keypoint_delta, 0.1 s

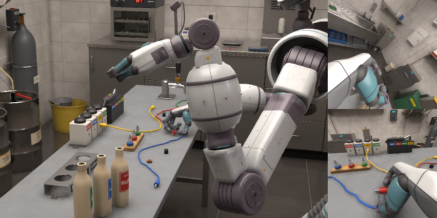R 58 780 2230, -30 84 -46, -84 -1 53, 21, tips 24 29 134, 25 86 135, 9 54 93. L -121 282 1341, -71 39 58, 51 -27 81, 20, tips 24 -30 133, 25 -87 135, 9 -54 93. Base. Camera 1586, 0 28 96, 100 -1 0

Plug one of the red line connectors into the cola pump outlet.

R500500500496501503504501498t500500500i500500500m500499500 L500500500498501497502499504t500500500i500500500m500500501 B500500500
